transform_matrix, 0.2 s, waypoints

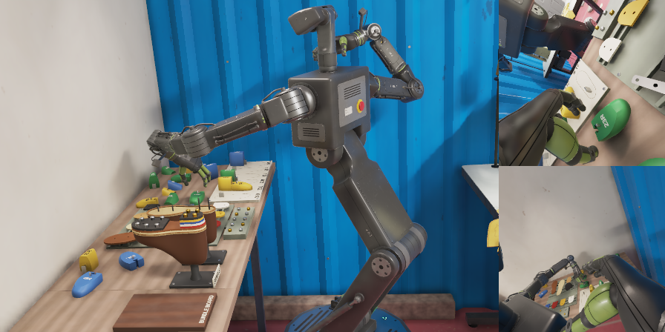R 131 -207 486, -11 91 -40, 98 15 8, 96, tips 15 -12 123, 21 106 124, 4 106 125, -13 107 122, -28 104 102. L 486 237 59, 15 -34 -93, 91 41 0, 62, tips 15 -8 124, 24 -85 126, 6 -85 125, -10 -40 66, -21 -39 59. Base. Camera -924 1642 694, 60 -74 -29, -79 -61 -9
right matrix: -0.138 0.984 -0.109 0.131 0.386 0.155 0.909 -0.207 0.912 0.083 -0.402 0.486; gripper: 0.096; thumb: 0.015 -0.012 0.123; index: 0.021 0.106 0.124; middle: 0.004 0.106 0.125; ring: -0.013 0.107 0.122; little: -0.028 0.104 0.102
left matrix: -0.379 0.913 0.149 0.486 0.847 0.407 -0.342 0.237 -0.373 -0.003 -0.928 0.059; gripper: 0.062; thumb: 0.015 -0.008 0.124; index: 0.024 -0.085 0.126; middle: 0.006 -0.085 0.125; ring: -0.010 -0.040 0.066; little: -0.021 -0.039 0.059
base: 0.000 0.000 0.000

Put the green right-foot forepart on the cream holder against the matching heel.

right matrix: -0.138 0.984 -0.109 0.131 0.386 0.155 0.909 -0.207 0.912 0.084 -0.401 0.486
left matrix: -0.369 0.918 0.147 0.486 0.853 0.397 -0.338 0.238 -0.368 0.001 -0.930 0.058; gripper: 0.063; thumb: 0.015 -0.007 0.124; middle: 0.006 -0.086 0.125
